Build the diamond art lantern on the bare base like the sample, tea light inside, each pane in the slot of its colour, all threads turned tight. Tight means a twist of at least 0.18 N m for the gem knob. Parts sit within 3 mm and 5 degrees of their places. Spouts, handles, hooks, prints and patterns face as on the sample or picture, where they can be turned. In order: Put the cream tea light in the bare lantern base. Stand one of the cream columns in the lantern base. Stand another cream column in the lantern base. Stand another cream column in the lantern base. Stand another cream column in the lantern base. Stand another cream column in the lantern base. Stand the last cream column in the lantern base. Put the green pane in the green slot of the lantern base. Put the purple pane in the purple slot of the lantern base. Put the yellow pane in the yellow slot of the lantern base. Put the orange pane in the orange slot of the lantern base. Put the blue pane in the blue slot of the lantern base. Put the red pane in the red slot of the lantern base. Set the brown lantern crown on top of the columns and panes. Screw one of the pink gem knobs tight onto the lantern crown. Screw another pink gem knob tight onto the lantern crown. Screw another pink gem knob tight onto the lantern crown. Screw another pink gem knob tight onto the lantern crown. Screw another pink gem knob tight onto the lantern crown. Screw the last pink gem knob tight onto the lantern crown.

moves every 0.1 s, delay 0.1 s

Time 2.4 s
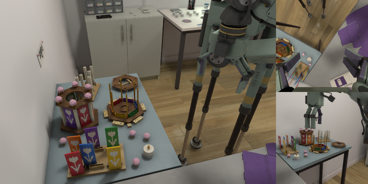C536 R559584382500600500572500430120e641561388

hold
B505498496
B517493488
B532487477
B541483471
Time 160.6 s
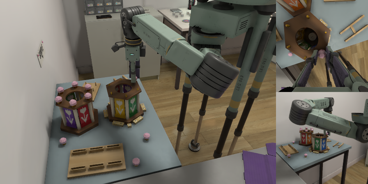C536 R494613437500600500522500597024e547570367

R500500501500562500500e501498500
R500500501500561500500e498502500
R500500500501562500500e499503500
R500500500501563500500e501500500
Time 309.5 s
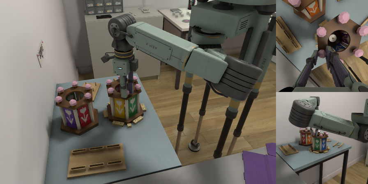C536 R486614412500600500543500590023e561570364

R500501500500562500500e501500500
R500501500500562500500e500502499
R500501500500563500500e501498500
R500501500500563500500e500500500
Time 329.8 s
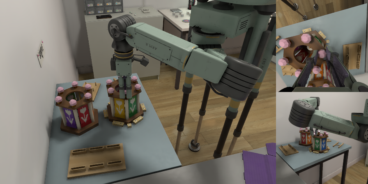C536 R486614412500600500500500400026e561570364

hold
hold
R499494501500501500500
R499485501500501501536
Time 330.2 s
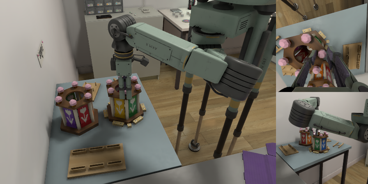C536 R486614412500600500500500400034e561570364

R504473503
R511462505
R524462510
R535469516
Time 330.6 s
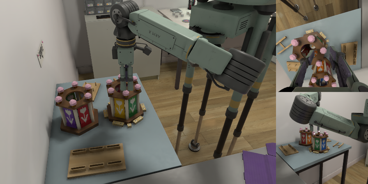C536 R489602413499600500499500400051e562566365

R538480517e523490503
R534488515e521493503
R525493511e515496502
R517496508e509498501
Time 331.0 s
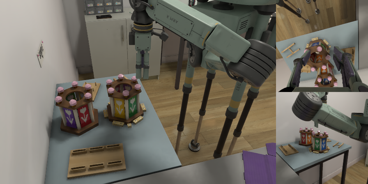C536 R503594420499600499499499400070e570561367

R509498504e504500500
Re501500500
hold
hold
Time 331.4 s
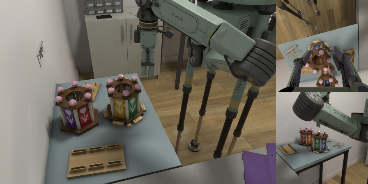C536 R506593421499600500499500400070e573561367

hold
hold
hold
hold
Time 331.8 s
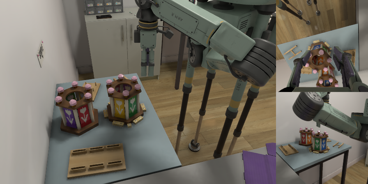C536 R506593421499600500499500400070e573561367

hold
hold
hold
hold
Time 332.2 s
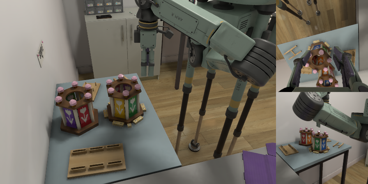C536 R506593421499600500499500400070e573561367

done
